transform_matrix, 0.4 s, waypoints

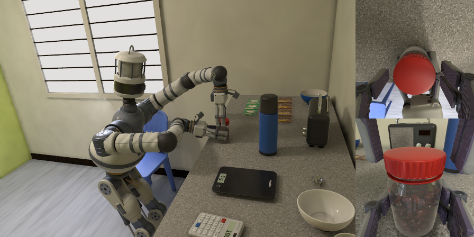R 499 102 41, 96 19 -21, 19 -98 0, 64. L 495 100 107, 1 0 -100, 4 -100 0, 83. Camera 786 -1147 655, -36 85 -38, 93 35 -10
right matrix: 0.208 0.192 0.959 0.499 0.041 -0.981 0.188 0.102 0.977 0.000 -0.212 0.041; gripper: 0.064
left matrix: 0.999 0.036 0.011 0.495 0.036 -0.999 0.003 0.100 0.011 -0.002 -1.000 0.107; gripper: 0.083

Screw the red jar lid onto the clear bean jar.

right matrix: 0.206 0.194 0.959 0.499 0.041 -0.981 0.190 0.102 0.978 0.000 -0.210 0.040; gripper: 0.054
left matrix: 0.997 0.030 0.069 0.488 0.031 -0.999 -0.013 0.110 0.068 0.015 -0.998 0.138
